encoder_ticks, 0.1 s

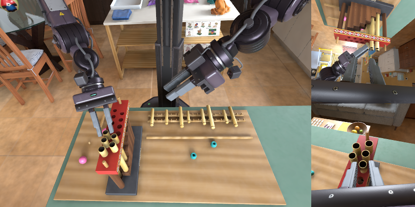R joints 89 15 -125 77 -10 -14 -69, 657 59 251, 58 49 -65, 65 -76 0, 23. L joints 78 76 -88 105 -37 19 65, 546 220 360, 39 -66 -64, 86 50 0, 23. Torso joints 911. Base. Camera 831 310 662, -59 -28 -76, -37 93 -5
3066,2217,631,2923,1931,1894,1265,23,2937,2909,1049,3247,1626,2265,2790,23,911,0,0,2048

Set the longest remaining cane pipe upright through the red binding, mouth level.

3079,2231,634,2948,1924,1888,1267,31,2924,2934,1047,3277,1629,2244,2809,27,911,0,0,2048
